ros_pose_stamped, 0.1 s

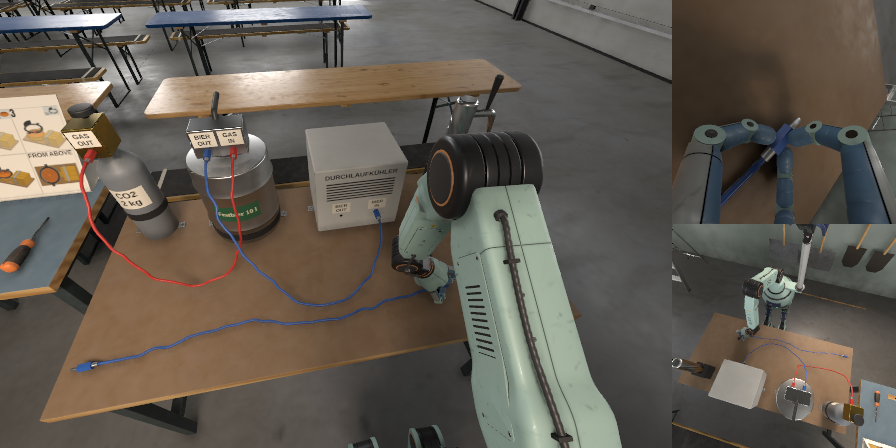R 419 -192 10, 2 -61 -79, -83 -44 33, 16, tips 0 -19 132, 12 7 131, -13 9 132. Base. Head -10 48. Camera 51 196 755, 66 -12 -74, -17 -98 0
pose: {position: {x: 0.4189, y: -0.1921, z: 0.0102}, orientation: {x: 0.835, y: -0.446, z: 0.160, w: 0.281}}
gripper: {position: 0.0164}
thumb: {thumb_x: 0.0000, thumb_y: -0.0186, thumb_z: 0.1322}
index: {index_x: 0.0122, index_y: 0.0069, index_z: 0.1312}
middle: {middle_x: -0.0132, middle_y: 0.0089, middle_z: 0.1324}
base: {forward: 0.0000, left: 0.0000, turn_left: 0.000}
head: {pan: -0.175, tilt: 0.837}

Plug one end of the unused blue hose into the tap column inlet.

pose: {position: {x: 0.4189, y: -0.1921, z: 0.0092}, orientation: {x: 0.835, y: -0.445, z: 0.159, w: 0.282}}
gripper: {position: 0.0014}
thumb: {thumb_x: 0.0000, thumb_y: -0.0154, thumb_z: 0.1308}
index: {index_x: 0.0092, index_y: 0.0049, index_z: 0.1302}
middle: {middle_x: -0.0082, middle_y: 0.0039, middle_z: 0.1294}
